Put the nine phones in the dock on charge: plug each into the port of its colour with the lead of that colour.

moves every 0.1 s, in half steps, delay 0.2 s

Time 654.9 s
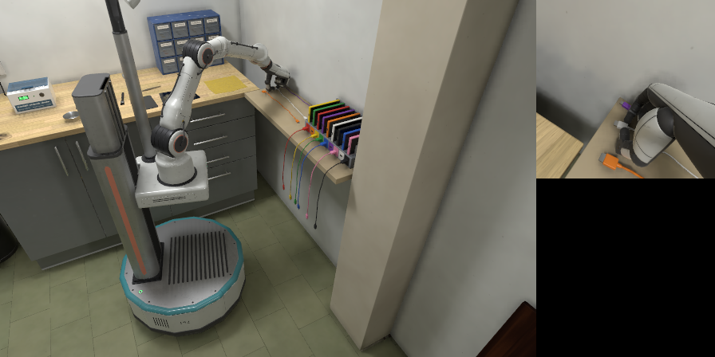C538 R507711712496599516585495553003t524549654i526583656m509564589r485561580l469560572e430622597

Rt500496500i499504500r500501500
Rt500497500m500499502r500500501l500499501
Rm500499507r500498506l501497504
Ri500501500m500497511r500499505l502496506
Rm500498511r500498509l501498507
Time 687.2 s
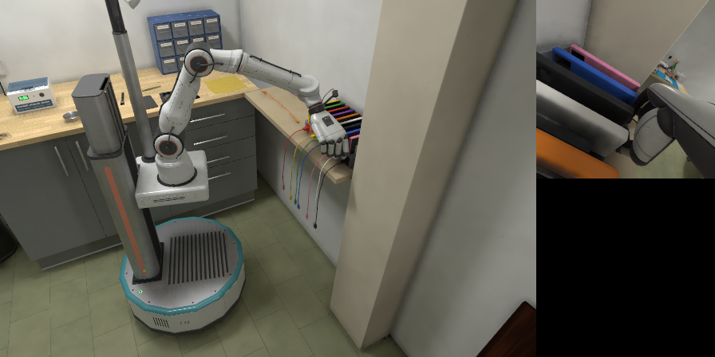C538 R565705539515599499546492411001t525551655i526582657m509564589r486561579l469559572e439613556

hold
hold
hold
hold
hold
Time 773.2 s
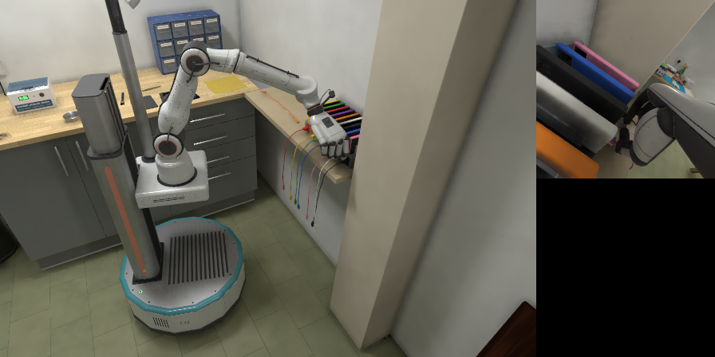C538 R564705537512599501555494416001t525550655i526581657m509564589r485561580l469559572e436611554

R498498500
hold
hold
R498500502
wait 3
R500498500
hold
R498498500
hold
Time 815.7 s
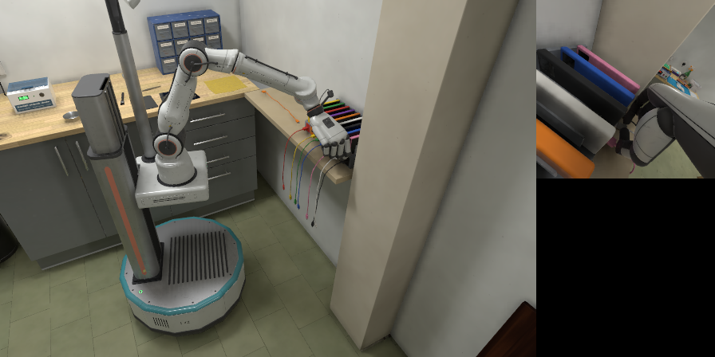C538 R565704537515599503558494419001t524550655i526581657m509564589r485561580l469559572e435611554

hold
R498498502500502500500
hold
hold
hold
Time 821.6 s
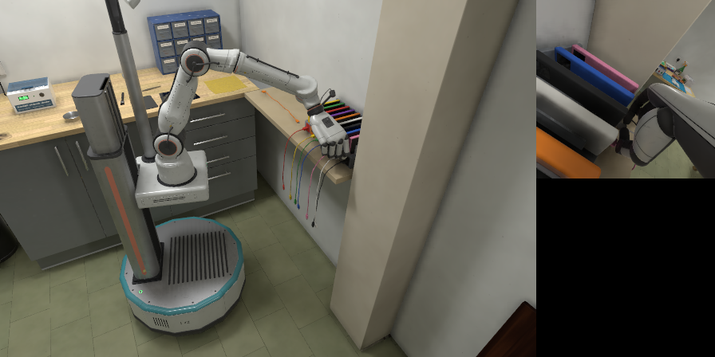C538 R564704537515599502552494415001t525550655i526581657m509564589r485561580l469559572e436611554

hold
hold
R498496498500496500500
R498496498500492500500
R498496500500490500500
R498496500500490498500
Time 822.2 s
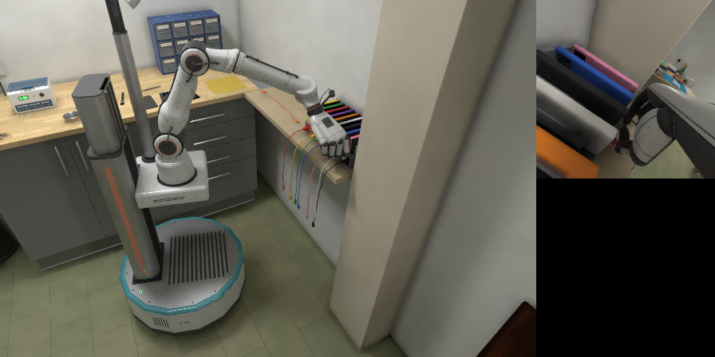C538 R564704537514599502554494416001t525550655i526581657m509564589r485561580l469559572e436611554

R498496500500490498500
R498496500500490500500
hold
hold
hold
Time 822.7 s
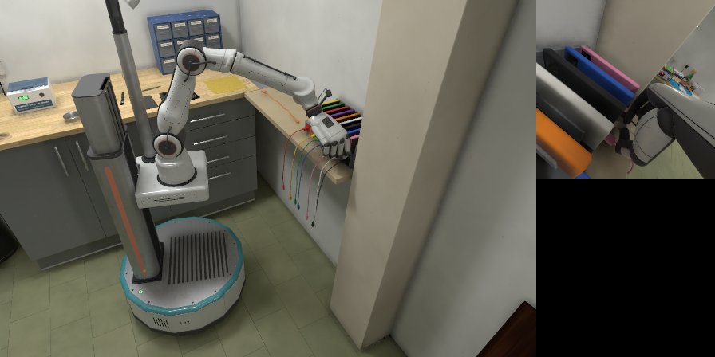C538 R564704537514599503562494421001t525550655i526581657m509564589r485561580l469559572e433610553

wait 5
R500498500
R500498500500498500500
hold
hold
hold
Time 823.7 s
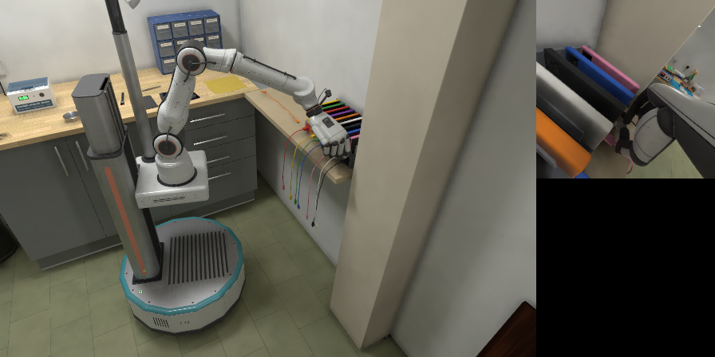C538 R564704537514599504562494422001t525550655i526581657m509564589r485561580l469559572e433610553

hold
R498498500
R496498498
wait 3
R498500500500502500500
R498500500500504500500
R498500500500506500500
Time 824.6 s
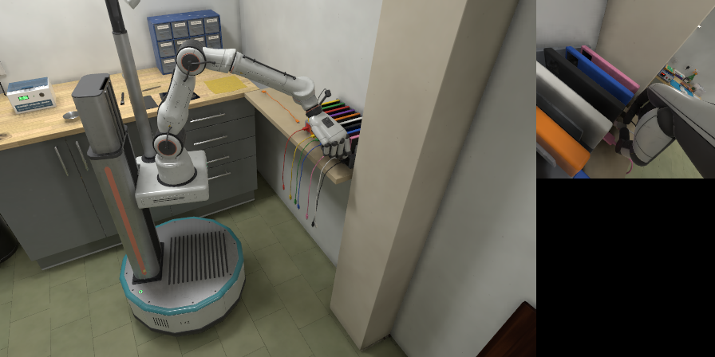C538 R564704537514599504562494422001t525550655i526581657m509564589r485561580l469559572e433610553

R498500498
R498500498500502500500
hold
hold
hold
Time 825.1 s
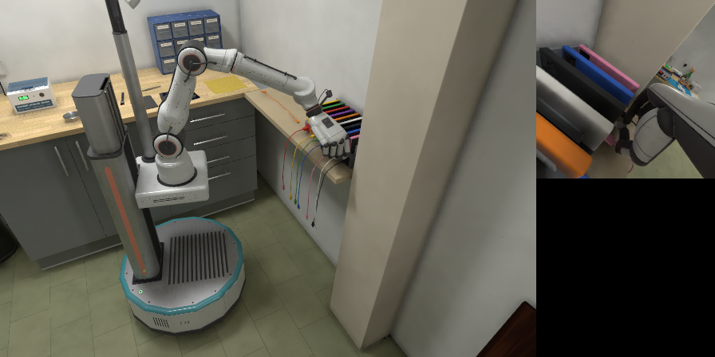C538 R564704537514599503559494420001t525550655i526581657m509564589r485561580l469559572e434610554

hold
hold
hold
R500498502
hold
hold
R500498500
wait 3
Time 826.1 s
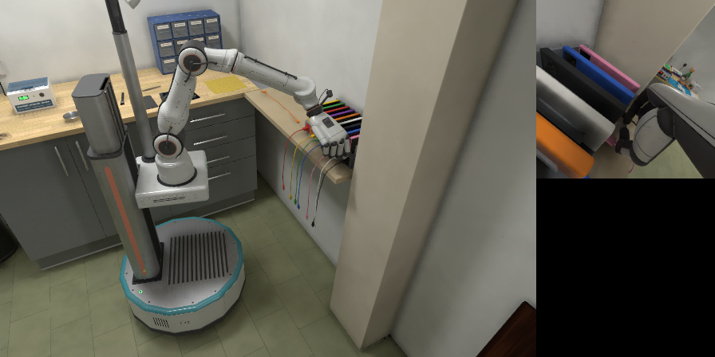C538 R565704537514599503559494420001t525550655i526581657m509564589r485561580l469559572e434611554

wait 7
R500498500
hold
hold
hold
hold
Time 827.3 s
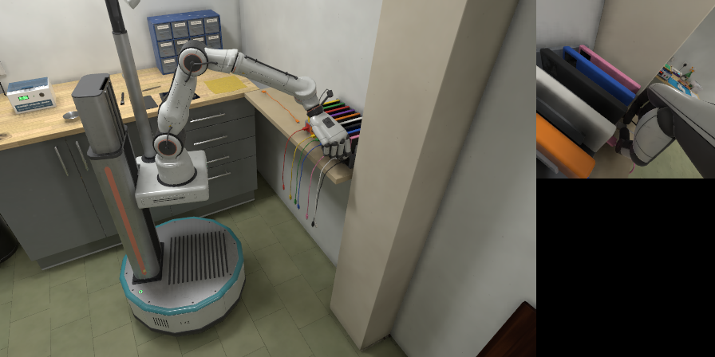C538 R565704537514599503559494420001t525550655i526581657m509564589r485561580l469559572e435611554

hold
hold
R498498500
R496498500
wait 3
R498498498500504500500
R498498498500506500500
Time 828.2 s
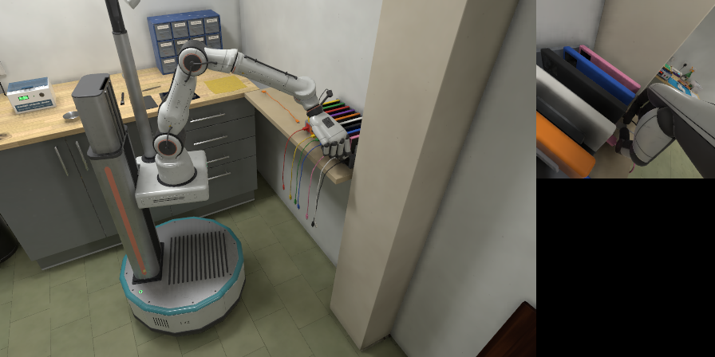C538 R565704538514599503559494420001t525550655i526581657m509564589r485561580l469559572e434611554

R498500498500506500500
R498498500500506500500
R498498500
hold
hold
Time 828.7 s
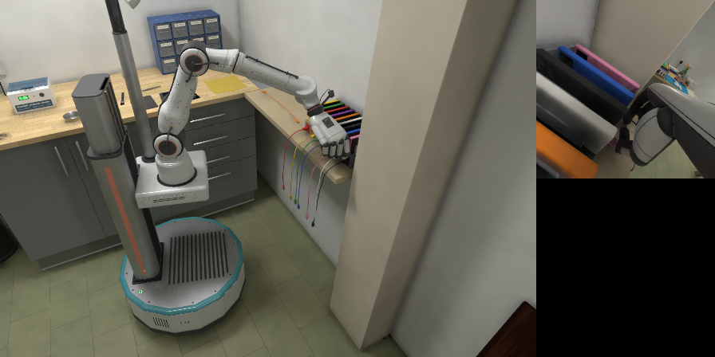C538 R565704537514599503555494417001t525550655i526581657m509564589r485561580l469559572e435611554

hold
hold
hold
R500498500
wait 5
R498498500
R496498498
hold
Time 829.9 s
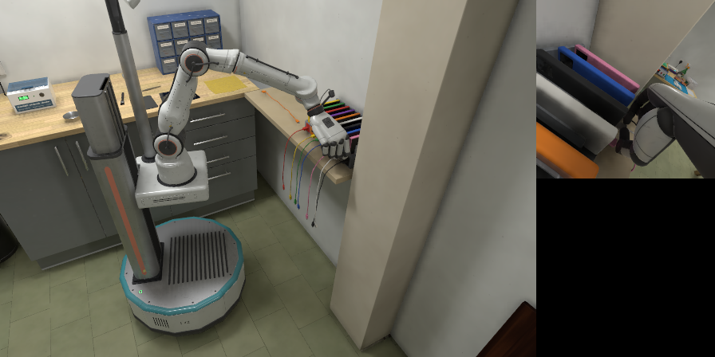C538 R565704537514599502555494417001t525550655i526581657m509564589r485561580l469559572e436611554

hold
hold
hold
R498496500
hold
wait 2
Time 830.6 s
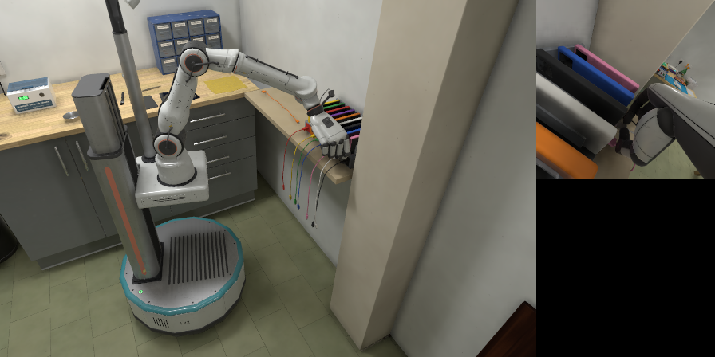C538 R565704537514599502555494417001t525550655i526581657m509564589r485561580l469559572e435611554

hold
hold
hold
R500498500
hold
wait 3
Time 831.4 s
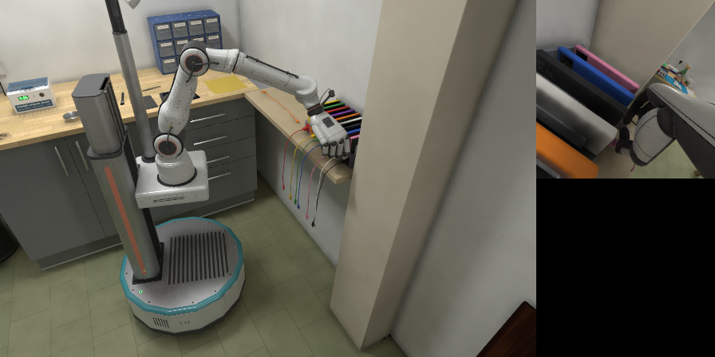C538 R565704537514599502555494417001t525550655i526581657m509564589r485561580l469559572e436611554

hold
hold
hold
hold
hold
hold
R498498498
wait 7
R500498500
hold
hold
hold
hold
hold
R496498498
R494498498
hold
hold
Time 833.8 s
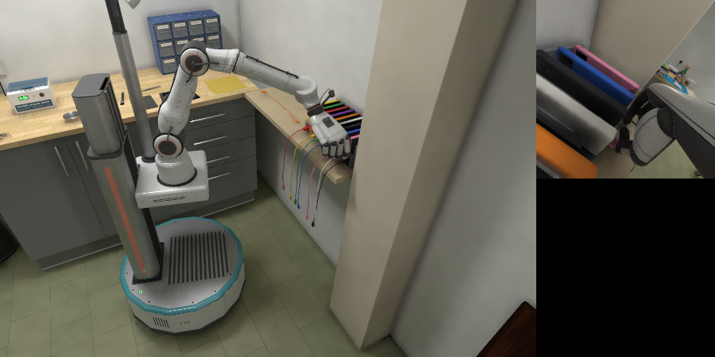C538 R565704537514599502555494417001t525550655i526581657m509564589r485561580l469559572e435611554

R498500498500504500500
R498500498500506500500
hold
R498498500500502500500
hold
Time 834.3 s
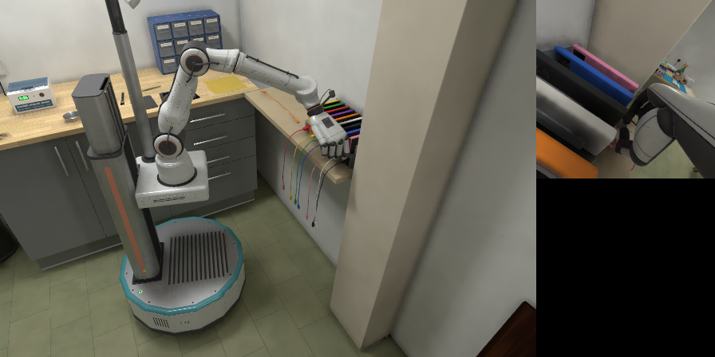C538 R564704537514599502553494415001t525550655i526581657m509564589r485561580l469559572e436611554

R500498500
R500498500
R500498500
hold
hold
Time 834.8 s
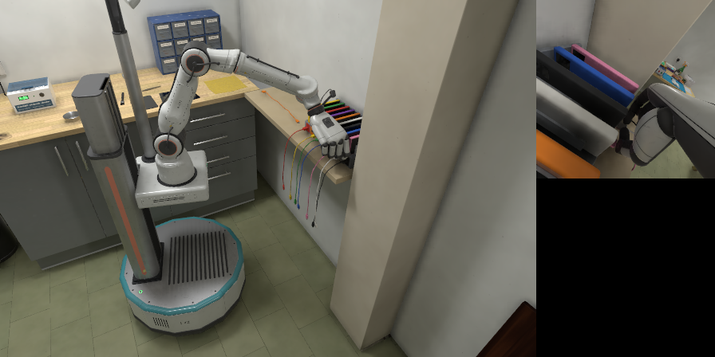C538 R565704537514599502552494415001t525550655i526581657m509564589r485561580l469559572e436611554

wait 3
R496498500
R496498498
R496498498
hold
hold
R498500498
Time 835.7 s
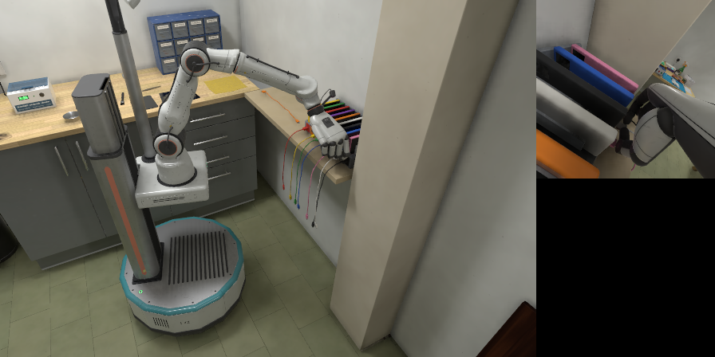C538 R564704537514599502553494415001t525550655i526581657m509564589r485561580l469559572e436611554

hold
hold
R498498500
R500498502
hold
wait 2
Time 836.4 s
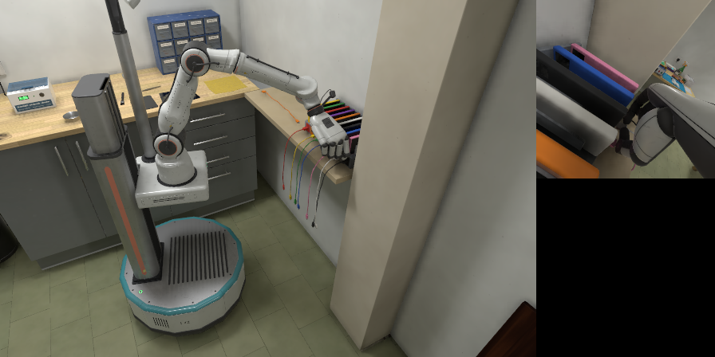C538 R565705537514599502552494415001t525550655i526581657m509564589r485561580l469559572e436611554

hold
hold
hold
hold
R500498500
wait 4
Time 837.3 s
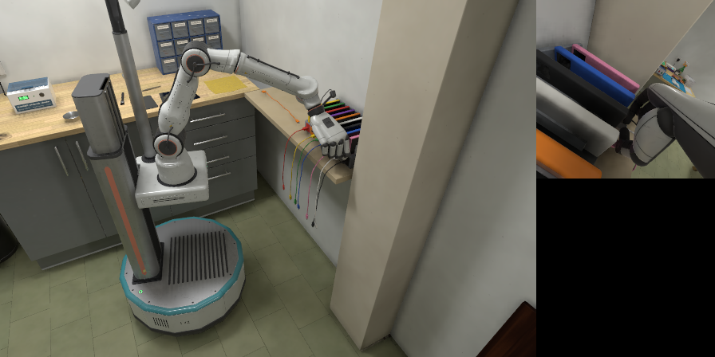C538 R565705537514599502552494415001t525550655i526581657m509564589r485561580l469559572e437612554

hold
hold
R498498502
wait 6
R498498502
hold
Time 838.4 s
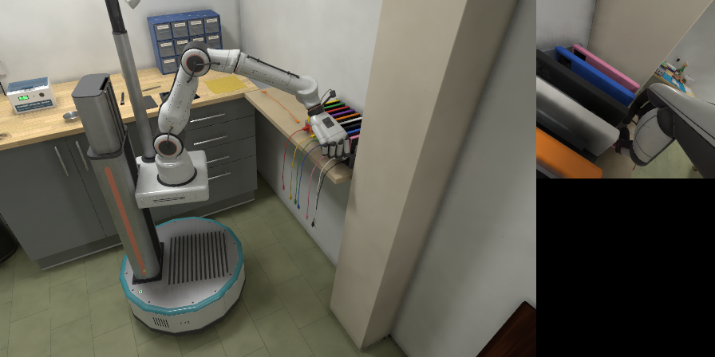C538 R565705537514599502552494415001t525550655i526581657m509564589r485561580l469559572e436612554

R498498502
R498498502
hold
hold
hold
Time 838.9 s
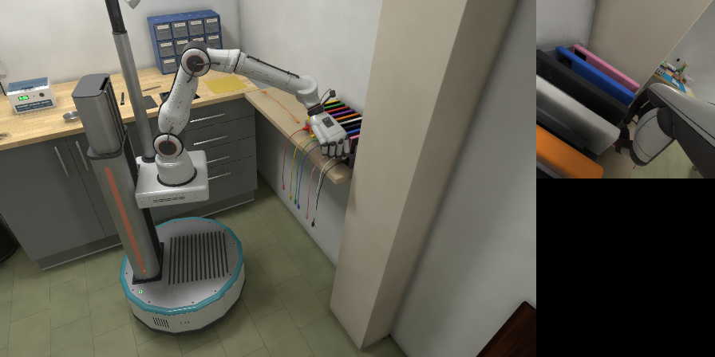C538 R565705538514599502552494415001t525550655i526582657m509564589r485561580l469559572e436612555

R498498500
R496498500
hold
hold
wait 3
R498498498504500500500
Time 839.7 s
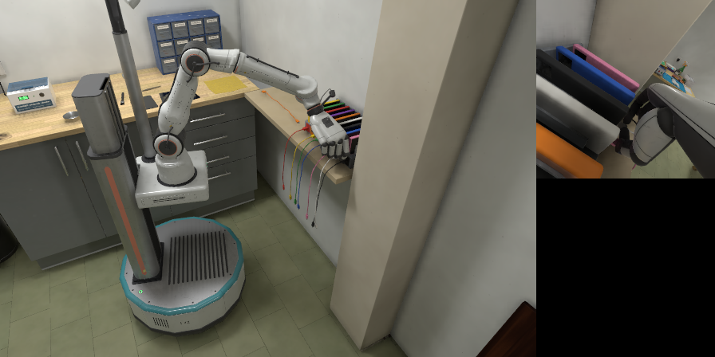C538 R564705538514599502552494415001t525550655i526582657m509564589r485561580l469559572e436611555

R500498498508500501500
R500496496508500503500
R500496496508500503500
hold
hold
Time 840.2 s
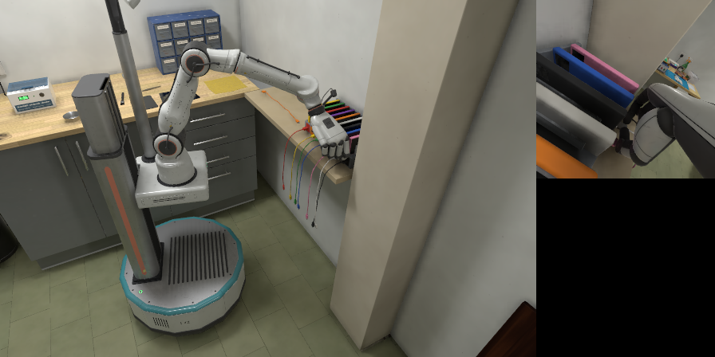C538 R564705538513599507552499415001t525550655i526581657m509564589r485561580l469559572e436612554

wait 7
R500498500
hold
hold
R498498500
hold
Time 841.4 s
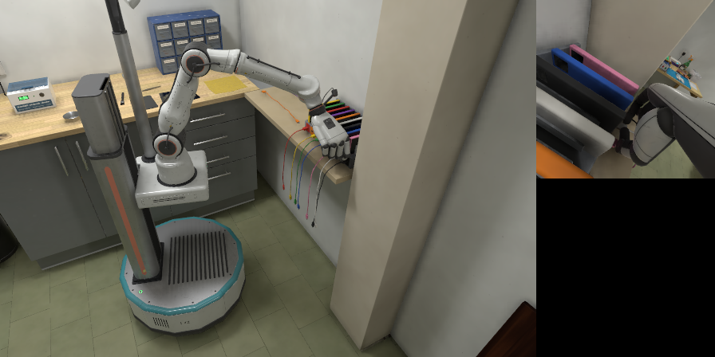C538 R565704538512599508552501415001t525550655i526582657m509564589r485561580l469559572e437612553

hold
R496498498
R494498498
R496498498500500502500
hold
R498500498500504500500
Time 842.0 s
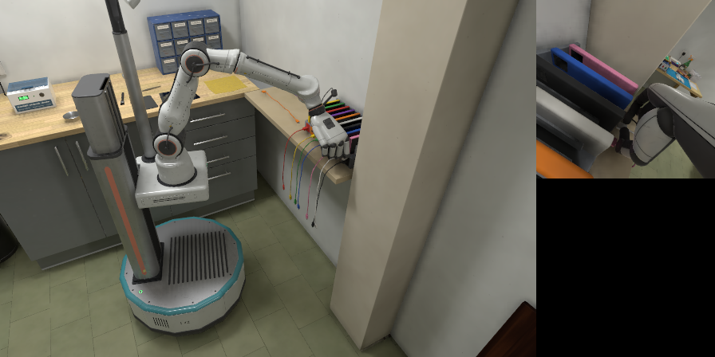C538 R564704538512599508552501415001t525550655i526582657m509564589r485561580l469559572e436612553

R496500500500506500500
R496498500500504500500
hold
R500498500
hold
R502498502
